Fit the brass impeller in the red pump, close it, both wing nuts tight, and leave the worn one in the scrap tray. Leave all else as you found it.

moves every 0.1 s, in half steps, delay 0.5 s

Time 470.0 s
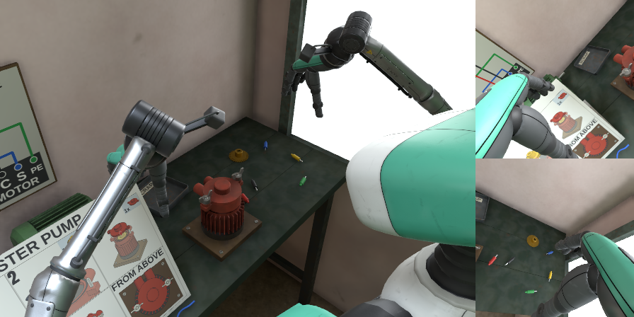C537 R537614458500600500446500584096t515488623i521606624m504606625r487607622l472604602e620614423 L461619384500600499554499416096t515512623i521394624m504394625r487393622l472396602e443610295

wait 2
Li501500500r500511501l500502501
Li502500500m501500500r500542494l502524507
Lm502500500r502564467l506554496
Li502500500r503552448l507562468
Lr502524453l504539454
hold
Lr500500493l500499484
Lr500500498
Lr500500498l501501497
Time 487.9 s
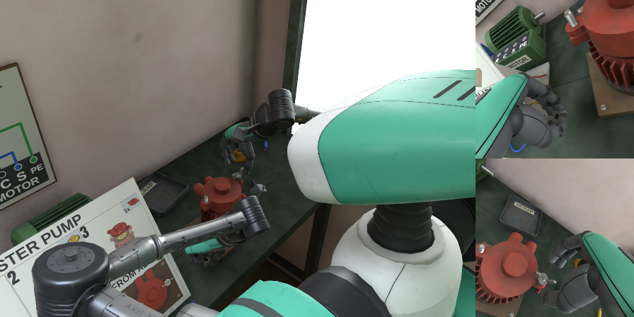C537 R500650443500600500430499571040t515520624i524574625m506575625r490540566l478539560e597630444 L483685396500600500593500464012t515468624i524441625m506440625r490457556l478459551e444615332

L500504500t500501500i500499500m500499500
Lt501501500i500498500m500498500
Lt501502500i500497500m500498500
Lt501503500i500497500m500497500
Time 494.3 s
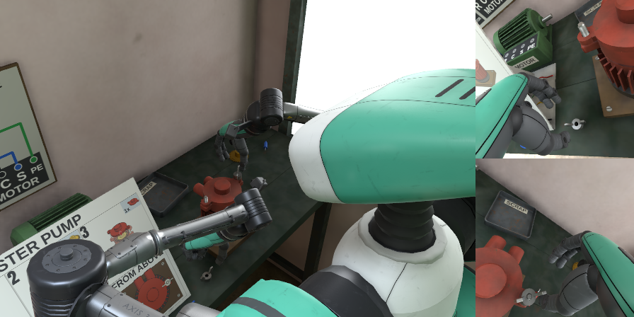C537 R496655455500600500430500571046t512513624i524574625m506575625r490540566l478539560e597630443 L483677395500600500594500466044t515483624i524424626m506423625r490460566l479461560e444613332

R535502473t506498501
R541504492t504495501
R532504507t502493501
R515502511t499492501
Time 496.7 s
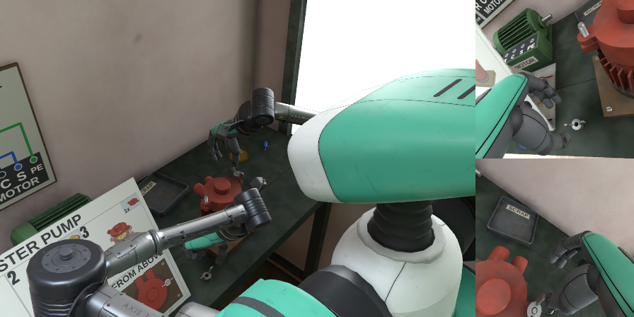C537 R491655453500600500430500571040t510519624i524574625m506575625r490540566l478539560e592631444 L483678395500600500594500466044t515483624i524424626m506423625r490460566l479461560e444613332

R537502513t499497500
R526502522t498498500
R516502528
R507502533t498499500
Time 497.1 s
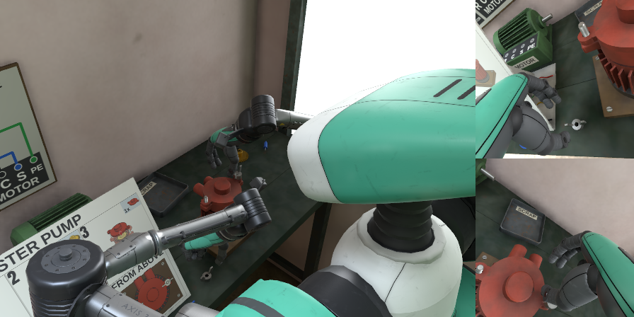C537 R493654445500600500430499571036t516523624i524574625m506575625r490540566l478539560e590632443 L483678395500600500594500466044t515483624i524424626m506423625r490460566l479461560e444613332

R508500525500504500500t499500500i500495500m500496500
R520500502500514500500i500490500m500491500
R522502478500524500500i500488500m500489500
R505506462500528500500i500488500m500489500
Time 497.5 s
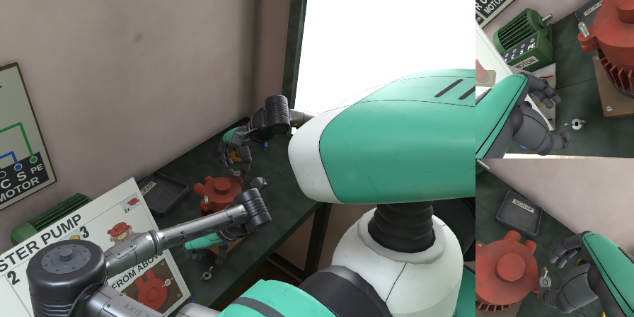C537 R499655448500600500430499571040t516520624i524574625m506575625r490540566l478539560e598631443 L483677395500600500594500466044t515483624i524424626m506423625r490460566l479461560e444613331

R489510463500526500500i500494500
R484506476i500495500m500496500
R489502489t500502500i500498499m501500500
R496502496t500507499i499495498m500498499r500500498l501500499
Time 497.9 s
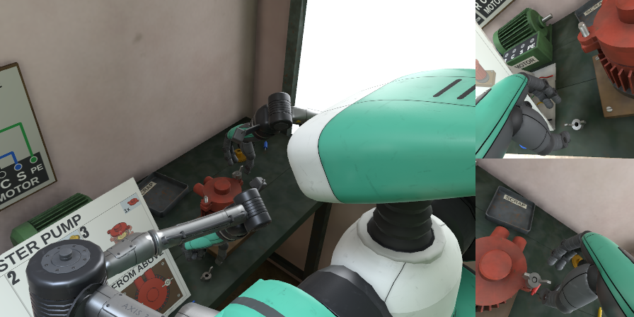C537 R502655451500600500435500576034t515519624i524568626m506569625r490540566l478539560e601630443 L483678395500600500594500466044t515483624i524424626m506423625r490460566l479461560e444613331

Rt501513498i499493498m500495498r500500497l501500497
R502500498500494500500t501517496i498491497m499493497
R502500498500486500500r500500497l501500497
R502498498500476500500t501511497i498489497m500493498r500500497l501500498
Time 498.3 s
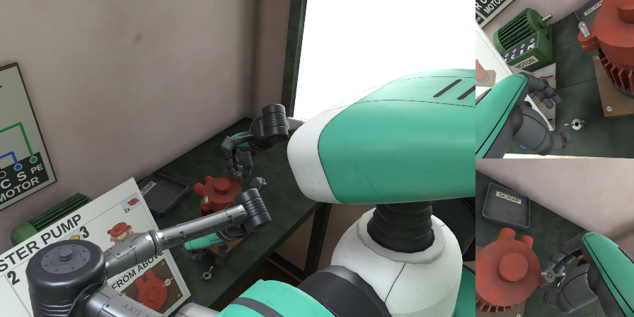C537 R501657445499600500446500584026t515519624i524560626m506561625r490540566l478539560e596632443 L483678395500600500594500466044t515483624i524424626m506423625r490460566l479461560e444613332

R502494498500468500500l501500498
R502494498500464500500r500500497l500500498e526498498
R502496498500464500500t500511497l500500498
R502496498500464500500r500501497l500500498
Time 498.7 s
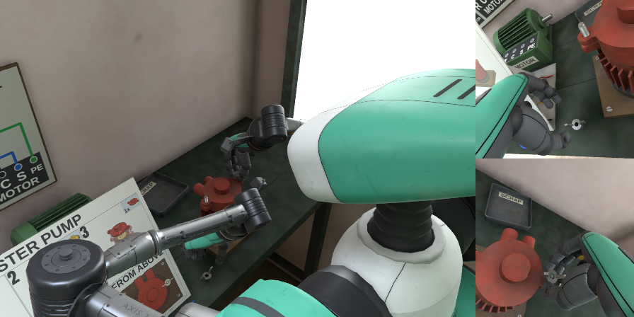C537 R500657445499600500444500583013t516530623i524558625m506558624r490540564l479539557e595632443 L483678395500600500594500466044t515483624i524424626m506423625r490460566l479461560e444613332

R504496498500470500500
R504498498500482500500r500501498l500501498
hold
hold
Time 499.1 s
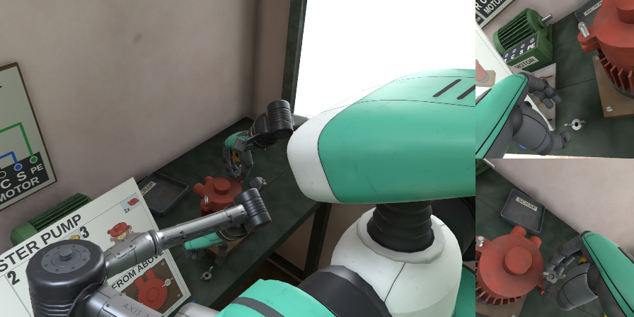C537 R500657445500600500427499568012t516530623i524557626m506557625r490540560l479540555e600631443 L483678395500600500594500466044t515483624i524424626m506423625r490460566l479461560e444613332

R502494500m499493497r500501499l500501499
R502490500
R504490498
Rr499501499
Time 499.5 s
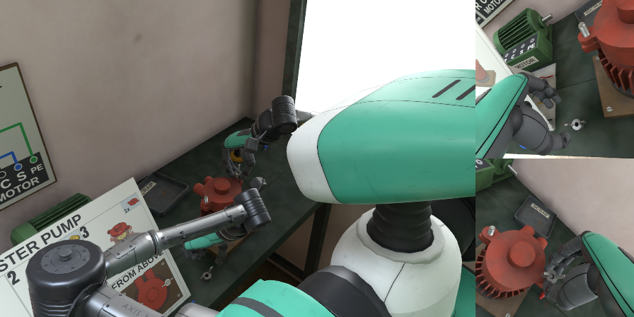C537 R500657445500600501417499555012t515530623i524557626m506557625r490541558l479540552e603630443 L483678395500600500594500466044t515483624i524424626m506423625r490460566l479461560e444613332

R504496500
hold
R504492500 L502494500500502500500t500502500i500498500m500498500
R510470503 L503476506500510500500
R523448510500502500500 L505456514500522500500
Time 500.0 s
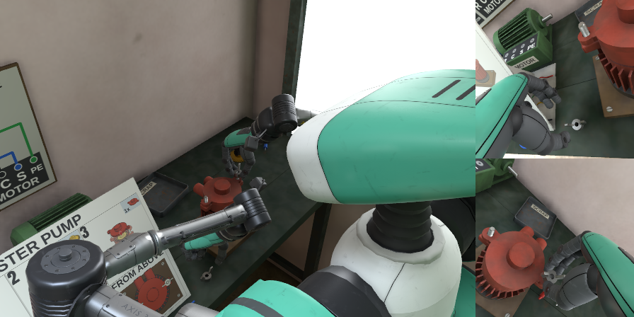C537 R500655445500600501417499555012t515530623i524557626m506557625r490542557l478541551e603630443 L483678395500600500594500466044t515483624i524424626m506423625r490460566l479461560e444613332

R552446527500508500500t500508498i498492497m500495498r500501499 L506438521500532502500
R577468541498514500500t500506498i499493497m500497498 L506428525500536502500e491456483
R575514541498516500500 L508424527500538500500e494454481
R557560531500516500500i499494498 L507424529500540500500e494460479
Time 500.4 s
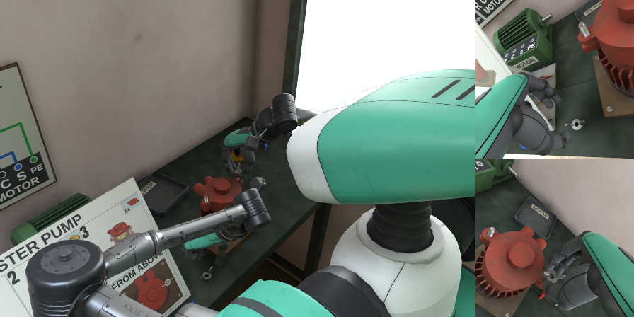C537 R500655445500600501417499555012t516530623i524557626m506557625r490542556l478541551e603630443 L483677395500600500594500465045t515483624i524423626m506423625r490460566l479461560e444613331

R538592520500516498500t501509498i499496498m500498499 L505428529500540500500e496468482
R525606512500516498500 L505434533500538500500e497472486
R517610510500516500500i499495498 L508446543500538500500
R517610510500516500500i498494498 L511462553500538500500
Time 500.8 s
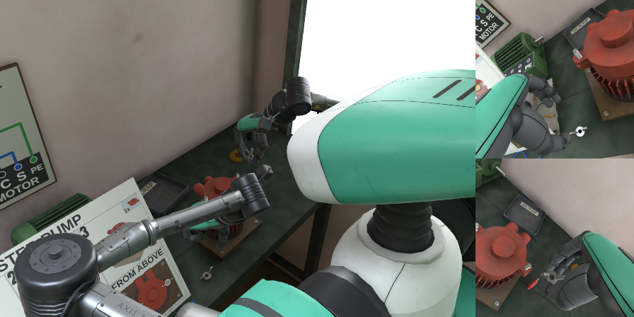C537 R510646449500600500420499559012t515529623i524556625m506556625r490543556l478541551e611625442 L484666399499600500585500448048t515485624i524422626m506421625r490460566l479461560e443606329

R517608508500514500500t501510498i498493498m500496499 L516486564500540500500
R515596507502512500500t501512497i498492497m500495498 L518502572500540500500
R510572505502508500500 L515512576502538498500
R504548502500504500500t502515496i498489497m500492497 L515514576502538498500
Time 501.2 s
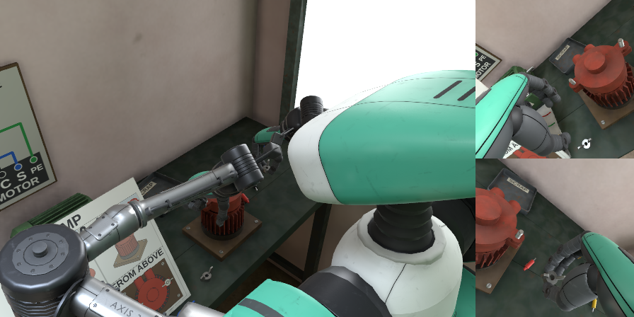C537 R519663454500600500427500568012t515529623i524556625m506557624r490543556l478541551e622624438 L485652405500600500567500426048t515485624i524422626m506421625r490460566l479461560e442599326

R502536500 L514514566502532500500
R500530498t501509498i498493498m500495499 L511512551502526500500
R500518498t500503499i499498499m500499499 L507508529502514500500
R500504498t500500499i500501500m500501500 Le503498506
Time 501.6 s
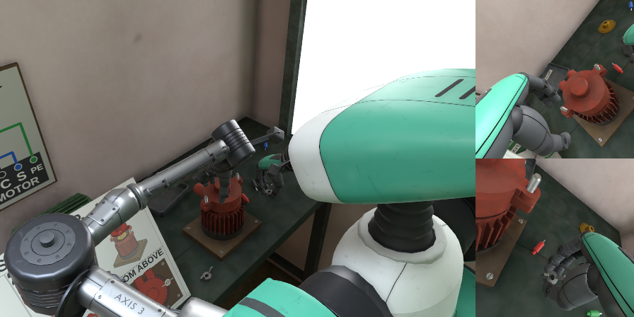C537 R522685456500600500434500575012t515529623i524556625m506557625r490543556l478541551e624628435 L488647418499600499544500410048t515485624i524422626m506421625r490460566l479461560e444599330

Rt500500499i500503500m500503500
Rt500499500i500503500m500503500
Rt500499500i500504500m500503500
R500502500500500500500t500495500i500509500m500508500r500499501l500499501
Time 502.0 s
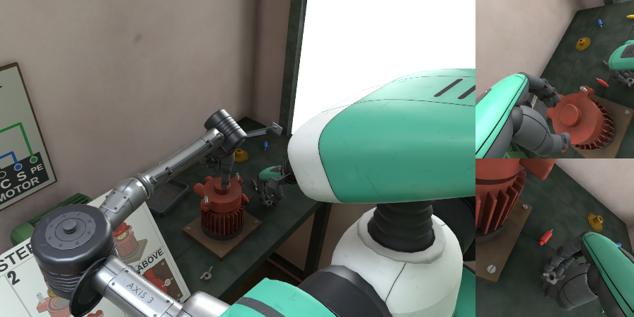C537 R523693457500600500435500576012t515529624i524555626m506556625r490543556l478541551e624631435 L491649432500600500522500402048t515485624i524422626m506421625r490460566l479461560e448602337

Rt500492500i501517500m500512500r500499502l500499504
Rt500494501i501518500r500498506l500499503
Rt500498501i500517500r500499504l501499506
R500490500t500502501i499512500m500503501 L500510500t500499500i500501500m500501500
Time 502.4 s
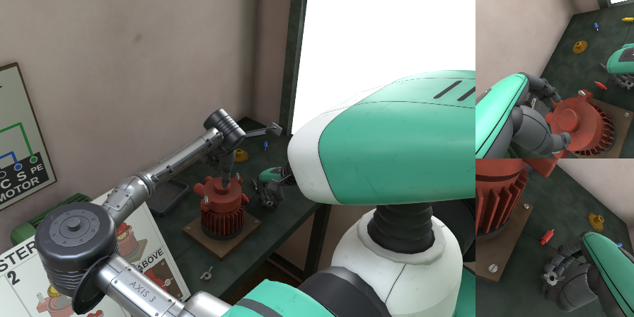C537 R523694456500600500435500576016t515526623i524556625m506558625r490543556l478541551e624632435 L491650433500600500520500402048t515485624i524422626m506421625r490460566l479461560e448602338

R500472500i499504500r500498503l501499504 L498530500
R500454500t500497500m500506500r500498503 L498542500t500498500
R500450500i500498501r500499503 L500542500t501493499i500504499m500503499r500500499l500500499
R500460500i501498501r500500502l500500501 L500532498t500498500i500503500m500502500r501500500l500501500
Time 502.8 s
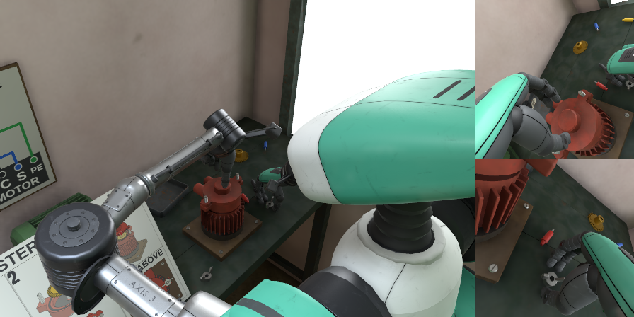C537 R523694456500600500435500576034t515520624i524569625m506569625r490541558l478540554e624632435 L491650433500600501520501402048t515485624i524422626m506421625r490460566l479461560e448602338

L500516498t500494500i500508500m500507500r501500500
R500494500i500499500r500501501 L500504500t500491500i500511500m500511500r500500501
Rr500501501 Lt500490500i500503500m500512500
Rr500501501 Lt501491498i499506498m500503498r499500499l500499499
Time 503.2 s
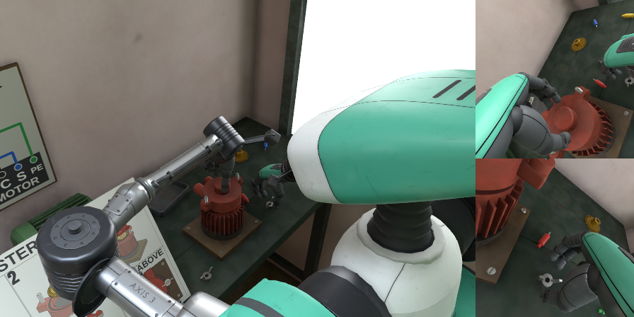C537 R523689456500600500435500576040t515521624i523578625m506573625r490539563l479539559e624630435 L491655433500600500520500402046t515484624i524422626m506422625r490460566l479461560e448604338

Lt502477493i498511497m500507496r500500497l501500498
Lt503468488i498517495m499512493l501500497
L500494500t503470489r500500497l501499497
L500482500t503469488i498520494m500517494r500500497l501500497
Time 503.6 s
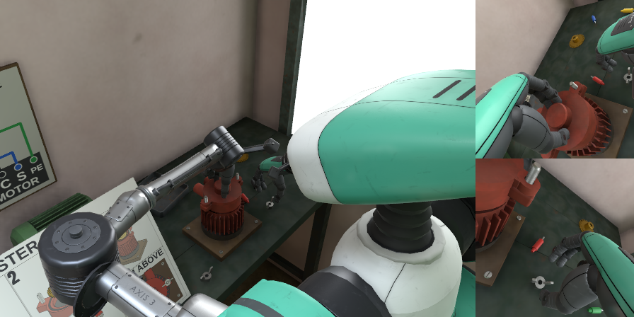C537 R523684456500600500435500576044t514517624i524577626m506577625r490539565l478539560e625628435 L491659433500600501520501402035t515478624i524428626m506428626r491460566l479462560e447607338

R494486499t501501500i500499500 L500470500t503469489r500500497l501500497
R480458498500498500500t501506500i500497500m500498500r500500499l501500499 L502464498r500500497l500500498e502480500
R468432495t500502500i500498500r500500501l501500500 L499456494500500500500i497519495m499516495r500500497l500500498e500474496
R458416494500496500500t500504500i500498500r500500501 L495442489e497468490
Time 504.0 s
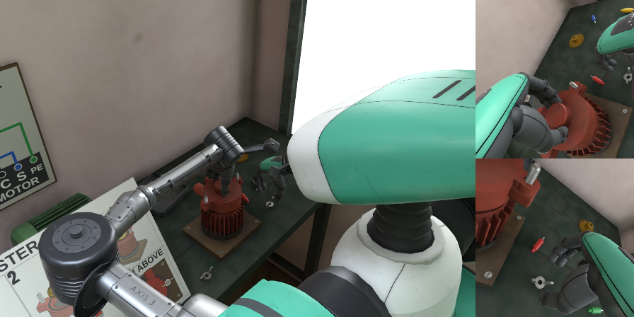C537 R523684456500600500435500576044t514517624i523576625m506577625r490540566l478539560e625628435 L491659433500600500520500402031t515475624i524428625m506429625r490460564l479461557e448607338

R454410494500496500500t500499500i501500500r500500501 L481432468500496500500t503468488r500499497l500499498
R452408494500494500500 L463430440500492500500
R453408492 L449434421500490500500
R453408492500496500500t500499500 L446432413500488500500
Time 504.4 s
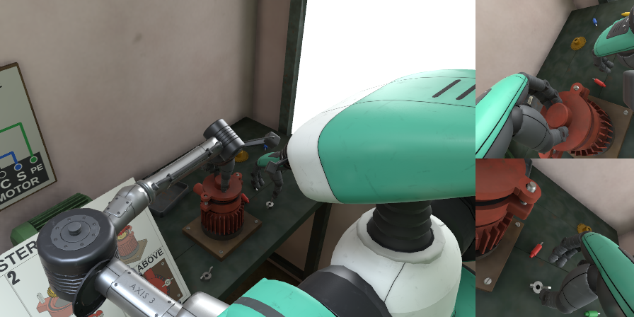C537 R520679456500600500435500576040t515520624i523575625m506576625r490540565l479539559e623629436 L491655433500600500520500402031t515475624i524429625m507430625r490460560l479461554e448605338

R449416481500494500500i499500500 L446432413500488500500t503468488r499499499l500499499e474476411
R445430463500494500500 L448436413498488500500e480478412
R447460441502494500500 L447436415498488500500e486480412
R453496423502494500500 L448438413498488500500r500498499l500499500e490486411
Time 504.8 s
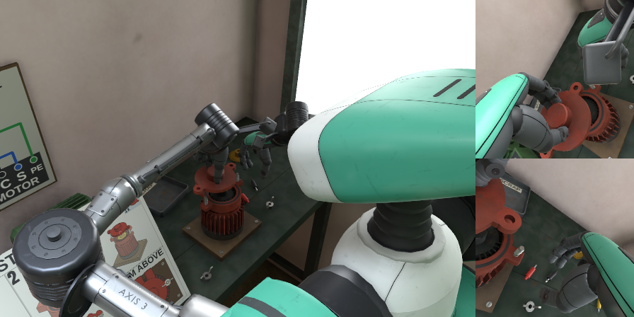C537 R511661455500600500432500574039t515520624i524574625m506575625r490540566l479539560e614629440 L486642425500600500524500403031t515475624i523429626m506430625r490459557l479460552e445599332

R461518422500494500500 L446436413498488500500e494490411
R470524431 L448436413498488500500e502490412
R480518452500498500500 L451440421498488502500
R492512477 L458450432498490502500
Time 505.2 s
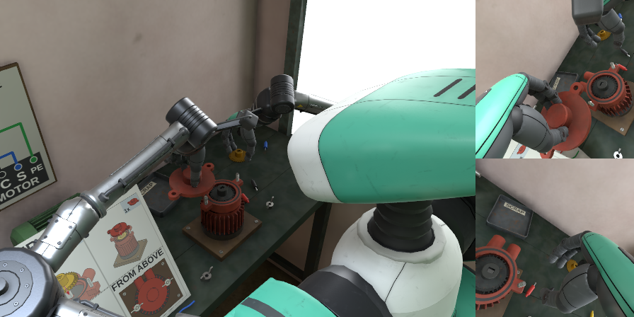C537 R499645448500600500430500571040t515519624i523574625m506575625r490540566l479539560e595628444 L473628405500600501533501406031t515475624i523429626m506430625r490458556l478459551e438594309

R499500494 L470462453500492500500
R502500500 L488480477
L499492494
hold
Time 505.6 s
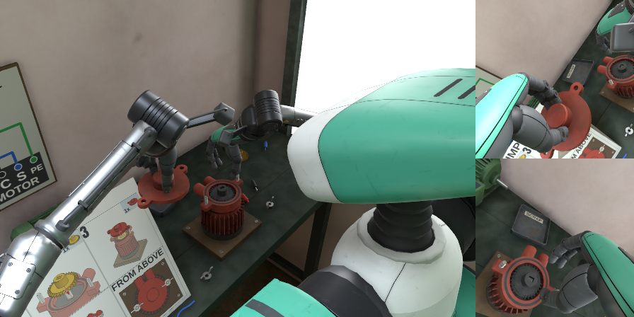C537 R492648435500600500428500569040t515519624i523574625m506575625r490540566l479539560e588630444 L464617390500600501540501408031t515475624i523429626m506430625r490457556l478458551e438593295

L500496500498500500500
hold
hold
R502518498t500503500i500497500m500496500
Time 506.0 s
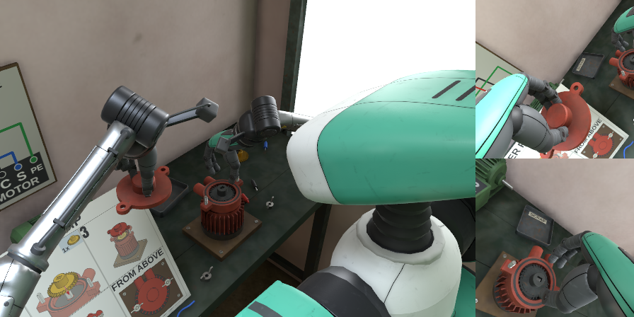C537 R492649434500600500427500569040t515519624i523574625m506575625r490540566l479539560e585632443 L459611382500600501544501410031t515475624i523429626m506430625r490457556l478458551e439593286

R502538498t500505500m500498500r500500499
R502546498t500502500i500498500r500500499
R502538500t500502500i500499500m500499500
R502534498t501508498i500495499m500495499r500500499l500500499
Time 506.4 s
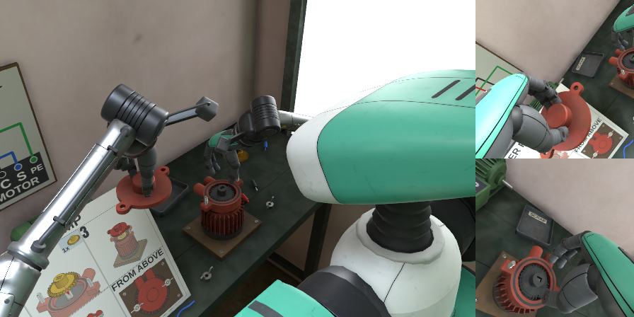C537 R492649434500600500427500569040t515519624i523574625m506575625r490540566l479539560e585632443 L459611382500600500544500410031t515475624i523429626m506430625r490457556l478458551e439593286

R502530498t500504500i500495500m500496500r500500501l499500500
R500520498t500508500i500491500m500492500r500500501l500500501
R500508500t499498501i500501501m500501501l500500501
Rt500504499i500499499m500499499r500500499l501500499
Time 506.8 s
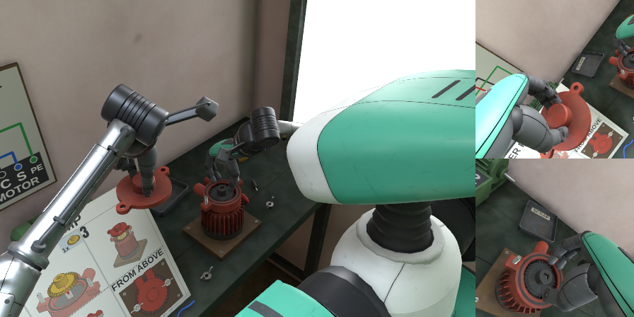C537 R492657434500600500427500569034t515523624i523572625m506572625r490540566l479539560e588634443 L459611382500600500544500410031t515475624i523429626m506430625r490457556l478458551e439593286

R502506498t501511496i499496498m500497498r500500497l501500497
Rt502517494i499493497m500493497 Lt502468488
Rr500500497l501500497
R502502500t502516495i499490498m500494498r500500497
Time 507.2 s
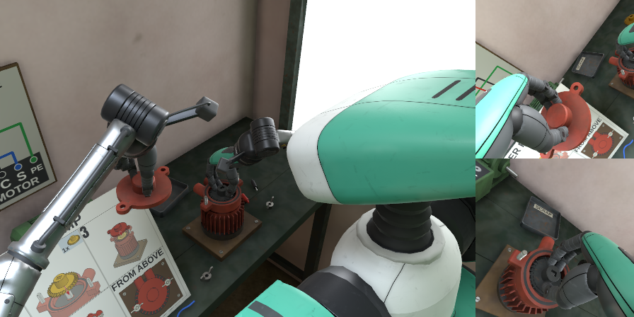C537 R492661434500600500427499569022t515529624i523566626m506566625r490540566l479539560e589636442 L459611382500600500544500410031t515475624i523429626m506430625r490457556l478458551e439593286

R502492500r500500497l501500497
R502482500r500500497
R500476500t501516495i499489497m500493498r500500497l500500498
R500468500l500500498
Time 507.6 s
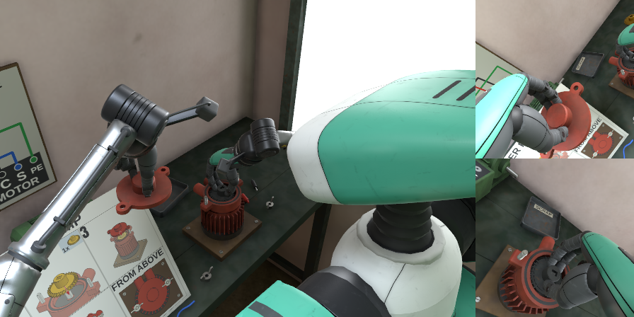C537 R492661434499600500427499569018t515532623i523566624m506564623r490540564l479539557e589636442 L459611382500600500544500410031t515475624i523429626m506430625r490457556l478458551e439593286

R496454504r500501498
R483440511500498500500
R453450528500494500500t502517494i498489497m500492497r499501498l500501499
R421470547500492500500
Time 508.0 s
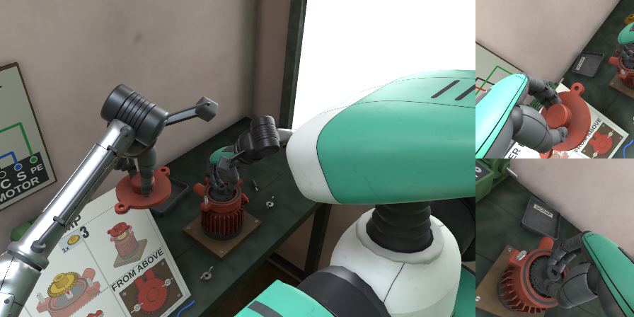C537 R492659434500600500427500569017t516533623i524566625m506564623r490540560l480539554e589635442 L459612382500600500544500410031t514475624i523429626m506429625r490457556l478458551e439593286

R406492558500490500500
R404506560500490502500r500501499l500501499
R411530554502490502500e438504480
R417552551502490502500
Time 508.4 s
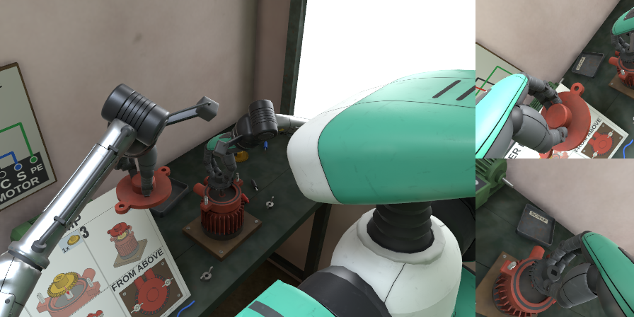C537 R489650435500600500427500568016t515533623i524565625m506563624r491540558l479539553e586632443 L459611382500600500544500410031t514475624i523429626m506429625r490457556l478458551e439593286

R428572544502490502500r500502499l500501499
R434584542502490502500
R438590539502490502500
R440590537502492502500
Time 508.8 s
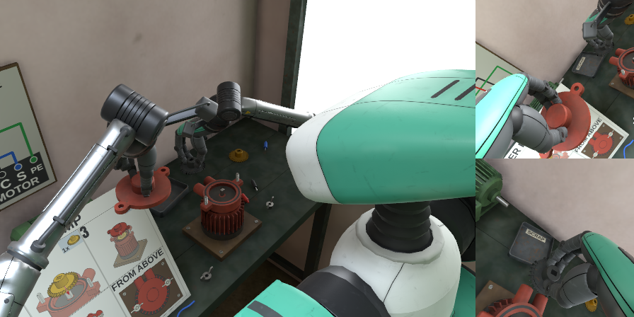C537 R471649447501600499422501563016t515533623i524565625m506563624r490541557l478541551e572628442 L459612382500600500544500410031t514475624i523429626m506429625r490457556l478458551e439593286

R449580532502492504500
R460564524 Lt505468488m500516493
R477538514502496502500
hold
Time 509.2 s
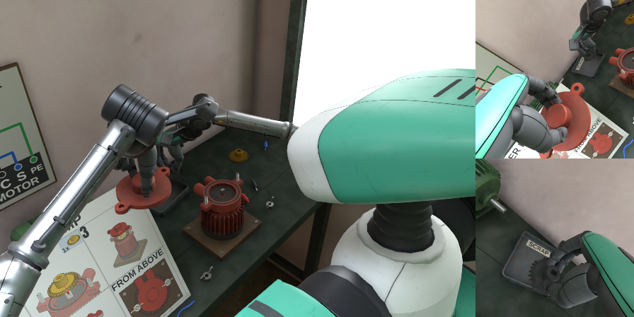C537 R456664456501600499418501557016t515533623i524564625m506563624r490543556l478542550e561631437 L459612382500600500544500410031t514475624i523429626m506429625r490457556l478458551e439592286

hold
hold
R502522500e502500502
R500544500e500502500
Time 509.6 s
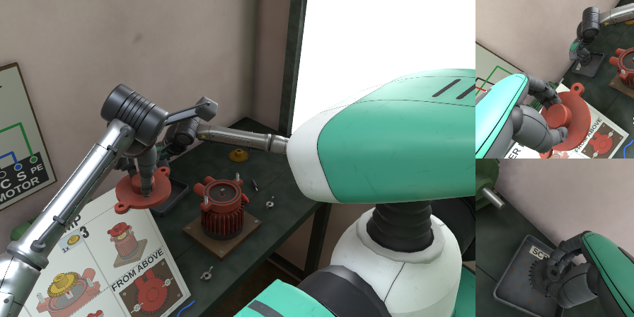C537 R446680462501600499415501553016t515533623i524564625m506563624r490543556l478542550e551633431 L459611382500600500544500410031t514475624i523429626m506430625r490457556l478458551e439592286

R502554500e497510494
R500546498t502513496i498492498m500494498e497514490
R502526500t501504499i499497499m500498499
Rt500499500i500501500m500501500
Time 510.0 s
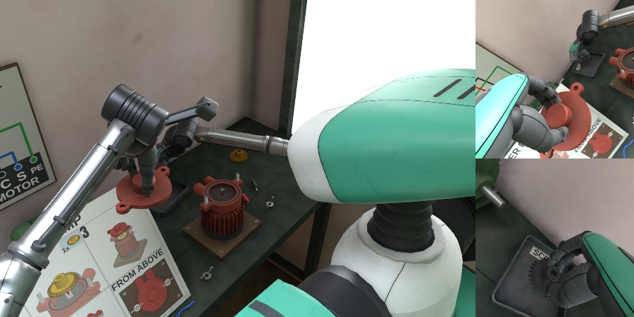C537 R445680463500600500415500552016t515533623i524564625m506563624r490543556l478542550e549633430 L459611382500600500544500410031t515476624i523429626m506430625r490457556l478458551e439592286

Rt500499500m500502500
R500500500t500499500i500502500m500502500
Rt500498500i500503500m500503500
Rt500494500i500507500m500506500r500499501l500499501
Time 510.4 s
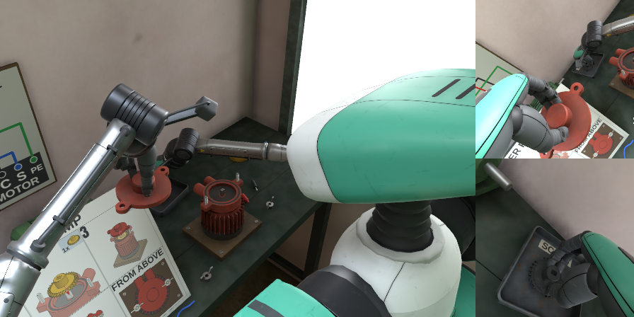C537 R445691463500600500415500552017t516532623i524565625m506563624r490543556l478542550e548634429 L459611382500600500544500410031t515476624i523429626m506430625r490457556l478458551e439592286

Rt499490500i500509500m500507501r500499502l501497503
Rt500492500i500509500r500498506l500499504
Rt500496501i500507501m500503501r500499504l501499503
R502484500t500499501r500497504l501500506
R502456500r500498504
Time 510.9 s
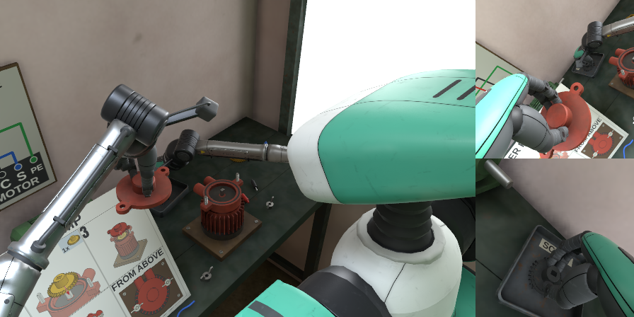C537 R445691463500600500415500552024t515528624i524568625m506567624r490543556l478542551e548634428 L459611382500600500544500410031t515476624i523429626m506430625r490457556l478458551e439592286

R517442514500506500500t500498500m500503500
R545454538500514500500i500498500l500500502
R569474560500520500500r500501501
R582488572500524500500t500499500r500501501
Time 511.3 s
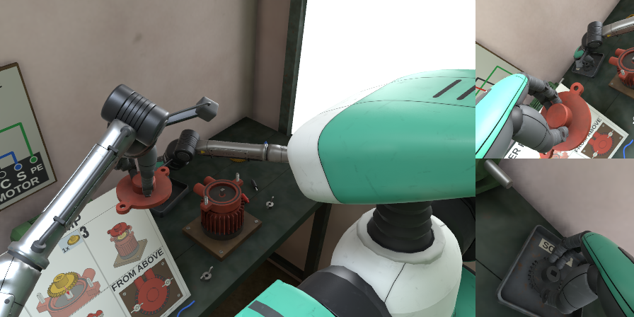C537 R445691463500600500415500552039t515521624i524576625m506572625r490541561l478540554e548634428 L459611382500600500544500410031t515476624i523429626m506430625r490457556l478458551e439592286

R586494574500526500500r500501501
R586496574500526500500r500501501
R586496574498524500500 Lt502467488m500515495
R585498576498524500500
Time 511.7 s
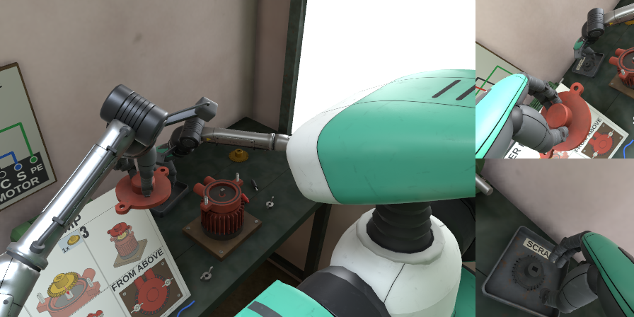C537 R451682468500600500418500558042t515519624i524577626m506575625r490539564l479539559e553632433 L459611382500600500544500410031t515476624i523429626m506430625r490457556l478458551e439592286

R585498576500526500500
R585498576500526498500e545500510
R585496576500526498500e541500508
R585496576500526500500e537496507
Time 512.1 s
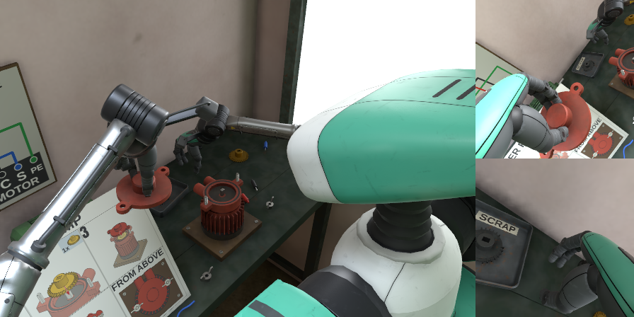C537 R468681483500600501430499571042t515519624i524576626m506576625r490540565l479539560e566631439 L459611382500600500544500410031t515476624i523429626m506430625r490457556l478458551e439592286

R580496570500524500500
R569496558500520500500
R549498541500514500500
R522498520
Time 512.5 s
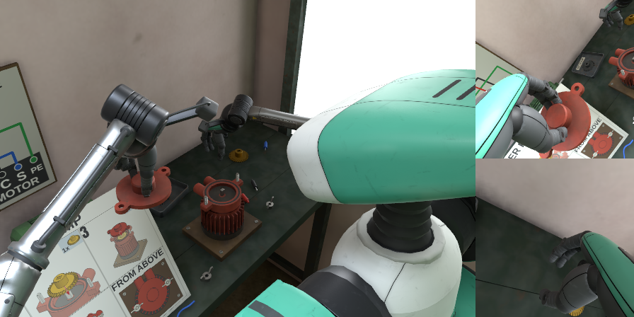C537 R486680499500600500444500583042t515519624i524576626m506576625r490541566l479539560e577631443 L459612382500600500544500410031t513475624i523429626m506429626r490457556l478458551e439593286

R506498505 Lt505468488m500516493
hold
hold
hold
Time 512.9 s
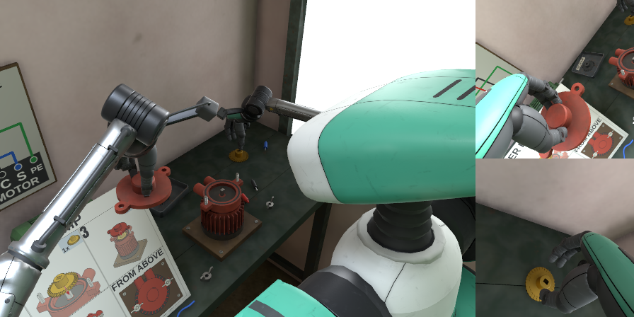C537 R501680512499600500458500591042t515519624i524576626m506576625r490541566l479539560e584630444 L459611382500600500544500410031t513475624i523429626m506429626r490457556l478458551e439592286

R502518496t500503500i500495499m500498500
R503536494i500497500m500499500
R503544494t501508499i499495499m500497499r500500499l500500499
R500538498t500504500i500496500m500496500r500500501l500499500
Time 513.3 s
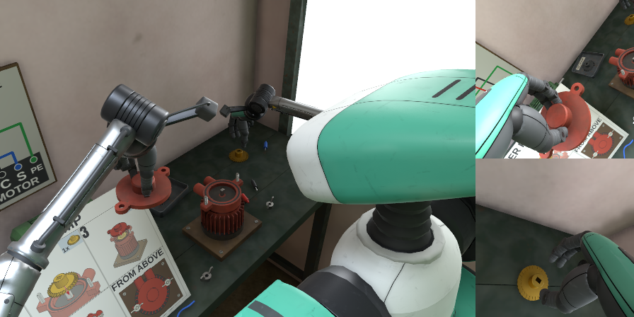C537 R503680514499600500459500591042t515519624i524576626m506576625r490541566l479539560e585629444 L459611382500600500544500410031t514476624i524429625m506430625r490457556l478458551e439592286

R502536498t500503500
R500530498t499503500i500496500m500494500r500500501
R500520498t500509500i500494500m500490500
R500508500t500504500i500495500m500490500l500501500
